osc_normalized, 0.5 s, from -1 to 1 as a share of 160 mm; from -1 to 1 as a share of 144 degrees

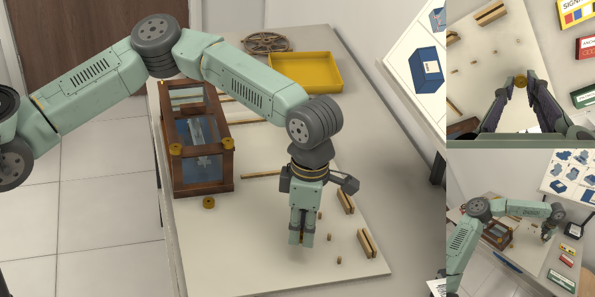R 755 -192 85, 1 0 -100, -43 -91 0, 24. Base. Camera 458 -913 891, 16 76 -62, 98 -20 0

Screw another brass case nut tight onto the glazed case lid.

[-0.103, 0.577, 0.288, 0.000, 0.001, 0.237, 1.00, 0.000, 0.000, 0.000]
